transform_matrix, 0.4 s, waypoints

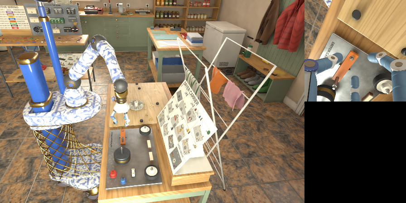R 375 -296 91, -2 2 -100, 100 2 -2, 56, tips 0 -36 147, 31 18 147, -32 18 146. Base. Camera 377 -1195 837, 16 81 -56, 98 -17 4
matrix: -0.020 1.000 -0.017 0.375 1.000 0.021 0.015 -0.296 0.016 -0.016 -1.000 0.091; gripper: 0.056; thumb: 0.000 -0.036 0.147; index: 0.031 0.018 0.147; middle: -0.032 0.018 0.146
base: 0.000 0.000 0.000

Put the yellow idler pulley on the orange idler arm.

matrix: -0.138 0.990 -0.010 0.365 0.990 0.138 0.015 -0.139 0.017 -0.008 -1.000 0.084; gripper: 0.057; index: 0.032 0.018 0.147
